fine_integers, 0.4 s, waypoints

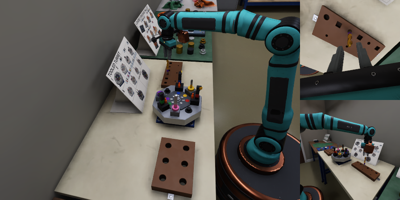R 685 -305 963, 0 -1 -100, 68 -73 1, 29. Camera 557 710 1573, 19 -70 -69, -98 -19 -7
68478,-30541,96253,29171,11475,-47,2900

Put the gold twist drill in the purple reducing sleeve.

68560,-30580,91788,29162,11477,-54,2900
